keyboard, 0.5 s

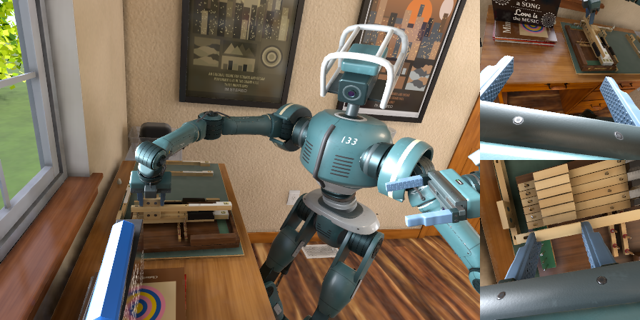R -219 494 774, -10 92 39, 98 1 22, 51. L 370 274 519, -90 41 15, 12 -9 99, 110. Base. Camera 631, 4 39 92, 99 -11 0

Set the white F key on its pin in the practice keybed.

R> a1 f13 w1 x11
